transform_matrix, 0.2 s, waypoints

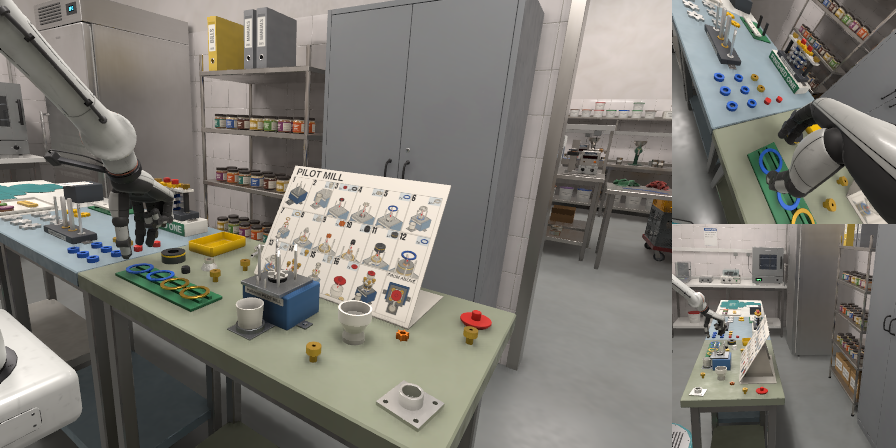R 451 241 80, -2 4 -100, 80 60 1, 67, tips 21 22 176, 33 111 178, 9 110 178, -14 57 94, -30 56 84. Base. Camera 3 -631 371, 80 55 -25, 57 -82 5
matrix: -0.597 0.802 -0.017 0.451 0.801 0.597 0.038 0.241 0.041 0.009 -0.999 0.080; gripper: 0.067; thumb: 0.021 0.022 0.176; index: 0.033 0.111 0.178; middle: 0.009 0.110 0.178; ring: -0.014 0.057 0.094; little: -0.030 0.056 0.084
base: 0.000 0.000 0.000

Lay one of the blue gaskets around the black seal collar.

matrix: -0.597 0.802 -0.017 0.453 0.801 0.597 0.038 0.240 0.041 0.009 -0.999 0.063; thumb: 0.022 0.022 0.176
